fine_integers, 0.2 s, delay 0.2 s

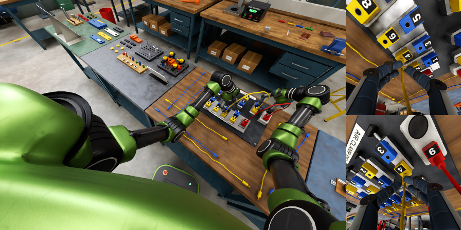R 703 -342 111, -6 34 -94, -82 -56 -15, 9, tips 0 -14 144, 12 9 145, -12 16 147. L 598 -143 112, -16 -23 -96, 52 -85 12, 11, tips 0 14 145, 12 -10 145, -12 -17 147. Base. Head 22 59. Camera 97 23 718, 47 19 -86, 37 -93 0
70309,-34161,11070,-25336,13000,3097,912,0,-1366,14445,1152,866,14461,-1151,1645,14687,59775,-14281,11232,28331,7778,-3217,1065,0,1433,14484,1151,-1013,14510,-1151,-1672,14670,0,0,0,3817,10348

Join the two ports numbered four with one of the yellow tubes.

70357,-34113,11064,-25341,12990,3103,1434,0,-1595,14557,1151,1568,14661,-1152,1567,14709,59775,-14235,11221,28362,7781,-3224,1445,0,1627,14535,1152,-1541,14689,-1152,-1513,14671,-7,-3,1,3816,10348
